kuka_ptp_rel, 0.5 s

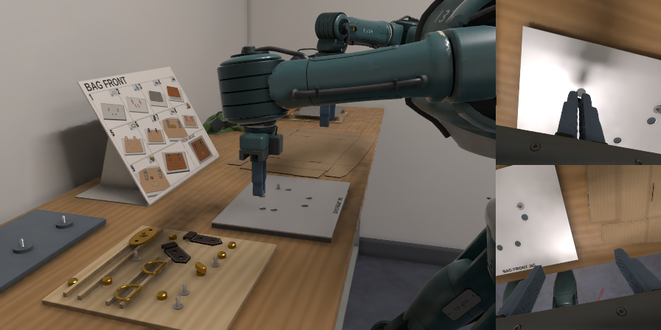R joints 92 72 -84 132 -85 95 -120, 331 -270 166, 0 0 -100, 0 -100 0, 92. L joints 82 10 -94 88 83 -85 79, 431 -26 58, 0 1 -100, -1 -100 -1, 5. Torso joints 364. Base. Camera 186 831 371, 29 -92 -28, -95 -30 -1

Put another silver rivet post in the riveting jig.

R: PTP_REL {A1 -0.03, A2 0.12, A3 0.00, A4 0.02, A5 -0.02, A6 -0.05, A7 -0.09}
L: PTP_REL {A1 -1.93, A2 -1.30, A3 -1.08, A4 -1.89, A5 -1.72, A6 1.49, A7 -0.21}
L: GRIP(0.0)
